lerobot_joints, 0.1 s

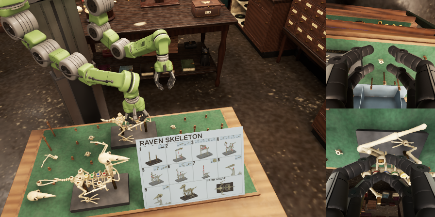R joints -20 49 23 30 138 137 -93, 608 43 194, -16 12 -98, -45 -89 -4, 10, tips 18 -12 145, 18 14 146, -18 6 145, -18 -4 146. L joints 19 -18 68 71 130 147 -11, 488 300 182, 19 -9 -98, 44 90 0, 24, tips 18 20 147, 18 -20 146, -18 -19 146, -18 19 146. Torso joints 838. Base. Camera 1314 -307 979, -59 42 -69, 61 79 -4
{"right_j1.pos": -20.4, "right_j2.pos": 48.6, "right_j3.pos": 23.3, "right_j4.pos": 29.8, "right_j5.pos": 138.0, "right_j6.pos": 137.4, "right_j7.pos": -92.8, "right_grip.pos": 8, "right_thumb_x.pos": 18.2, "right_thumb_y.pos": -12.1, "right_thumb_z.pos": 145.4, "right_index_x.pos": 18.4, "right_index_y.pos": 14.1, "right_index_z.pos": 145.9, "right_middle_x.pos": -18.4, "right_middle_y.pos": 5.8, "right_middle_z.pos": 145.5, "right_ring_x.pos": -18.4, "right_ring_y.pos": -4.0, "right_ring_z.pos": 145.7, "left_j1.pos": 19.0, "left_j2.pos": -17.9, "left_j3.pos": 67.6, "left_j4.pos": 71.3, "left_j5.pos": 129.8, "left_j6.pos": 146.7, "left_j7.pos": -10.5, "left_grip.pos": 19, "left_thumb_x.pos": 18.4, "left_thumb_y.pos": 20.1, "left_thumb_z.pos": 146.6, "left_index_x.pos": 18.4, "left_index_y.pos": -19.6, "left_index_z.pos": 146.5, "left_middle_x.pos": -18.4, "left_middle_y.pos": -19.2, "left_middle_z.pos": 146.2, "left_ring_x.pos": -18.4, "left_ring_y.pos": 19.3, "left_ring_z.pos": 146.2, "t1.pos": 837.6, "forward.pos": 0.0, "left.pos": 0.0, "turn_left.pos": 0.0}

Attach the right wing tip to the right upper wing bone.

{"right_j1.pos": -20.9, "right_j2.pos": 48.8, "right_j3.pos": 23.3, "right_j4.pos": 29.3, "right_j5.pos": 136.9, "right_j6.pos": 137.6, "right_j7.pos": -92.1, "right_grip.pos": 0, "right_thumb_x.pos": 18.3, "right_thumb_y.pos": 6.4, "right_thumb_z.pos": 135.7, "right_index_x.pos": 18.4, "right_index_y.pos": -15.2, "right_index_z.pos": 131.0, "right_middle_x.pos": -18.4, "right_middle_y.pos": -19.8, "right_middle_z.pos": 130.1, "right_ring_x.pos": -18.4, "right_ring_y.pos": 21.4, "right_ring_z.pos": 129.4, "left_j1.pos": 19.0, "left_j2.pos": -17.7, "left_j3.pos": 67.5, "left_j4.pos": 71.2, "left_j5.pos": 129.8, "left_j6.pos": 146.8, "left_j7.pos": -10.5, "left_grip.pos": 19, "left_thumb_x.pos": 18.4, "left_thumb_y.pos": 20.1, "left_thumb_z.pos": 146.7, "left_index_x.pos": 18.4, "left_index_y.pos": -19.7, "left_index_z.pos": 146.1, "left_middle_x.pos": -18.4, "left_middle_y.pos": -19.6, "left_middle_z.pos": 146.2, "left_ring_x.pos": -18.4, "left_ring_y.pos": 19.6, "left_ring_z.pos": 146.3, "t1.pos": 837.2, "forward.pos": 0.0, "left.pos": 0.0, "turn_left.pos": 0.0}
